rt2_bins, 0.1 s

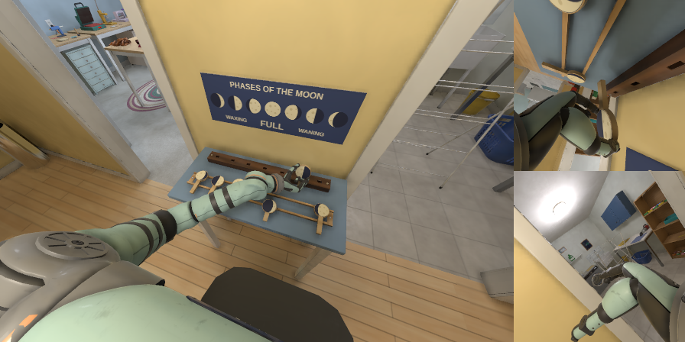R 482 -225 1379, 80 59 -5, 59 -81 -3, 81, tips 13 -10 103, 18 89 104, 3 90 105. L 525 14 927, 92 -38 10, 22 72 66, 34, tips 13 -7 104, 13 -70 105, 5 -38 53. Base. Head 20 46. Camera 105 27 1418, 59 23 -77, 34 -94 -3

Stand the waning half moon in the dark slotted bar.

0 128 128 128 128 128 128 0 128 128 128 128 128 128 128 128 128 138 128 127 127 111 128 197 128 128 128 128 128 128 128 128 128 128 128 128 128 128
